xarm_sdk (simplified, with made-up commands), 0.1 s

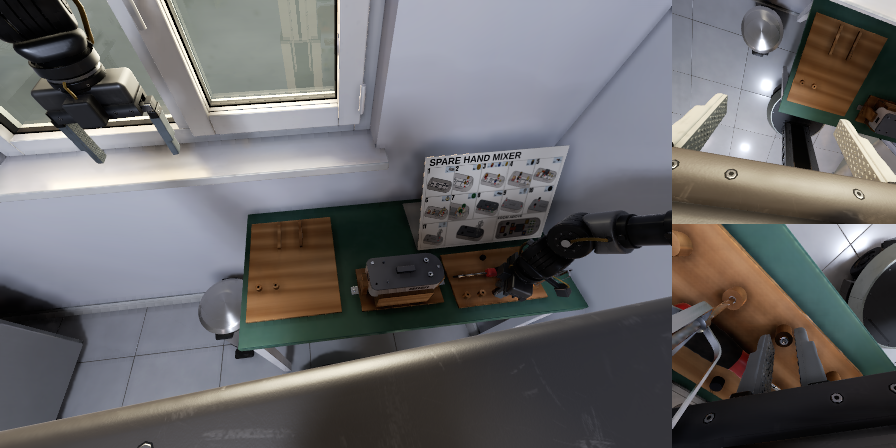R 311 -522 39, 0 0 -100, -83 56 0, 23. L 532 252 481, 0 0 -100, 0 -100 0, 110. Base. Camera 120 -13 801, 54 -10 -84, -18 -98 0
right.set_servo_cartesian([310.5, -522.2, 38.6, -179.9, 0.0, -124.2])
right.set_gripper_position(174)
left.set_servo_cartesian([531.9, 252.2, 481.3, 180.0, 0.0, 0.0])
left.set_gripper_position(850)
base.move(0.0, 0.0, 0.0)

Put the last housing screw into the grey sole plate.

right.set_servo_cartesian([309.8, -522.7, 38.7, -179.8, 0.0, -124.2])
left.set_servo_cartesian([531.3, 252.3, 481.4, 180.0, 0.0, 0.0])
